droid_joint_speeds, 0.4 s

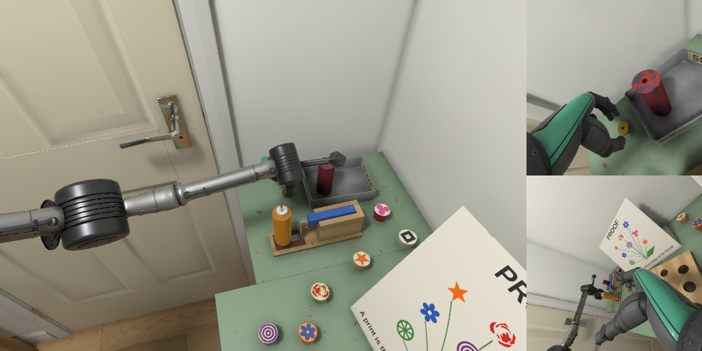R joints 2 22 -8 113 92 -50 42, 440 -46 241, -13 99 10, 95 15 -26, 96, tips 15 -12 123, 21 106 124, 4 106 125, -13 107 122, -28 104 102. L joints 49 24 -15 44 -9 -81 81, 585 496 43, 0 1 -100, -9 -100 -1, 37, tips 15 -21 124, 24 -73 125, 7 -73 125, -10 -40 66, -22 -39 60. Torso joints 318. Base. Camera 473 -11 691, 7 65 -76, 98 -19 -7

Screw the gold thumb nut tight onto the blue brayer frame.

[0.00, 0.00, 0.00, 0.00, 0.00, 0.00, 0.00, 0.00, 0.000, 0.000, 0.000, 0.000, 0.000, 0.000, 0.000, 0.000, 0.000, 0.000, 0.000, 0.000, 0.000, 0.000, 0.000, 0.02, -0.02, -0.01, -0.08, -0.01, 0.06, 0.02, 0.62, 0.000, 0.000, 0.000, 0.000, 0.000, 0.000, 0.000, 0.000, 0.000, 0.000, 0.000, 0.000, 0.000, 0.000, 0.000, 0.000, 0.000, 0.000, 0.000]
